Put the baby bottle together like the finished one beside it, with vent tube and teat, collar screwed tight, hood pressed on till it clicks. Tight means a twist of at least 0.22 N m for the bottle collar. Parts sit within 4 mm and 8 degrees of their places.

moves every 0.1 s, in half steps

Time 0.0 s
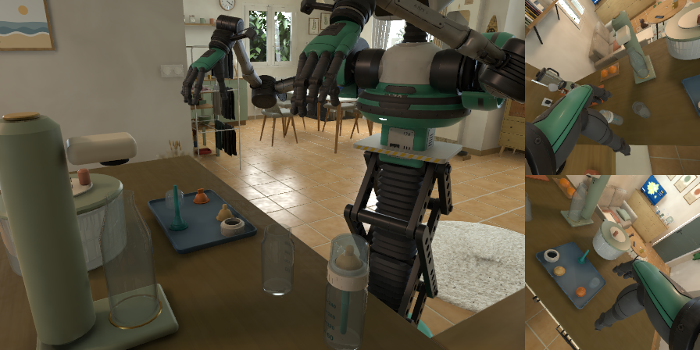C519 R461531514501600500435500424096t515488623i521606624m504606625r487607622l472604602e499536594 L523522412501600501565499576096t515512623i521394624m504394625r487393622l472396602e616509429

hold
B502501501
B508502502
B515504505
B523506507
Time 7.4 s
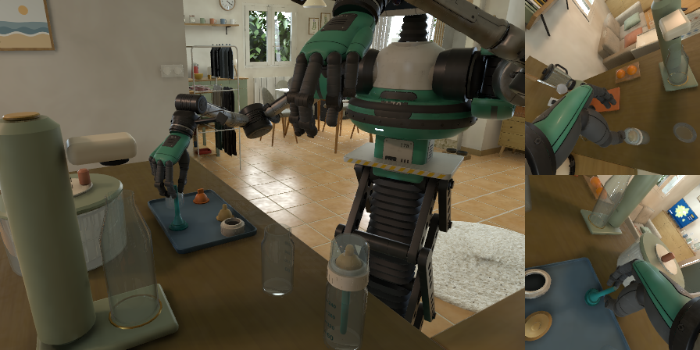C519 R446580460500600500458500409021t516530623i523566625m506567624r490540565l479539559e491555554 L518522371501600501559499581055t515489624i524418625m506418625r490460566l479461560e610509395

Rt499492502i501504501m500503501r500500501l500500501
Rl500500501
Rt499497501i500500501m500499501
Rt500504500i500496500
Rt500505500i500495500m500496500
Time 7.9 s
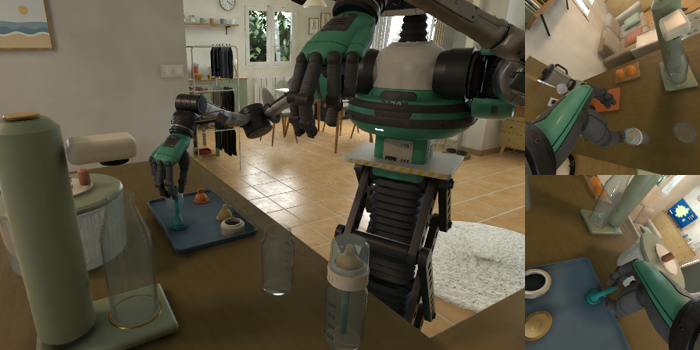C519 R446580460500600500458500409021t515529624i524565625m506565625r490540566l479539559e491555554 L518522371501600501559499581055t515489624i524418625m506418625r490460566l479461560e610509395

Rt500504500i500495500m500495500
Rt500503500i500496500m500495500
Rt500503500i500495500m500495500
Rt500503500i500495500m500495500
Rt500503500i500495500m500495500
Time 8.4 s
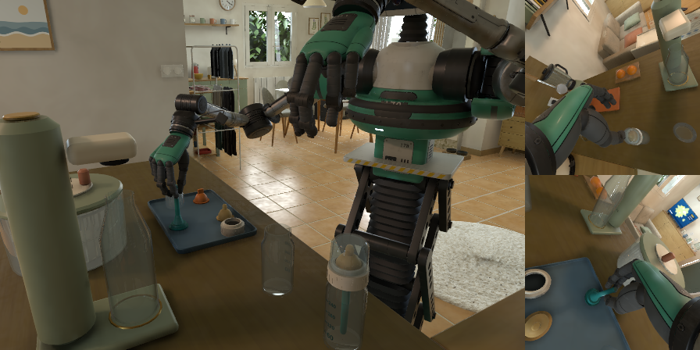C519 R446580460500600500458500409008t515534624i524558625m506557625r490540566l479539559e491555554 L518522371501600501559499581055t515489624i524418625m506418625r490460566l479461560e610509395

Rt500504500i500495500m500495500
Rt500504500i500495500m500495500
Rt499500500m500497500
Rt500504499i499498499m500499499
Rt501509497i499498498m500498498r500500497l500500497
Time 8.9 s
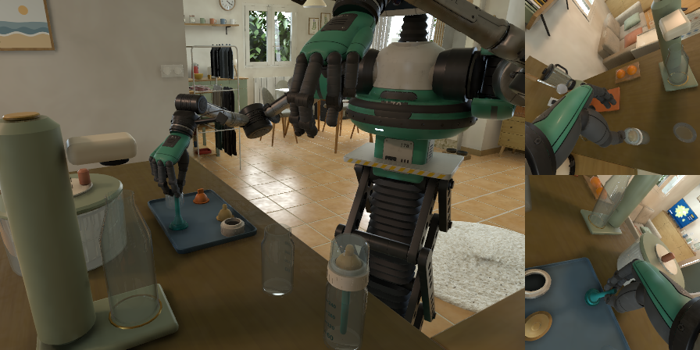C519 R446580460500600500458500409003t515536624i524554626m506554625r490540566l479539559e491555554 L518522371501600501559499581055t515489624i524418625m506418625r490460566l479461560e610509395

Rl501500497
Rt501509497i499495498m500495498r500500497
Rt500507498r500500497l501501498
Rl501501498
Rr500500497l500500498
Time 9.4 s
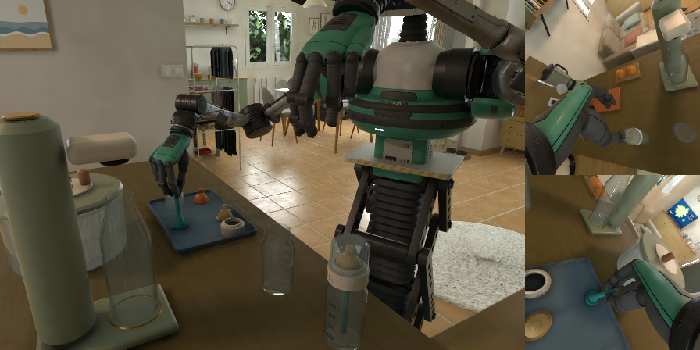C519 R446580460500600500458500409001t515537624i524554625m506553625r490540561l479540555e491555554 L518522371501600501559499581055t515489624i524418625m506418625r490460566l479461560e610509395

Rt501508498i499496499r500500497l500500498
R502498501
R502490501r500501498l500501498 L506504502507496504500
R500480500 L513510503516492509500
R501458498 L525518505530484515500
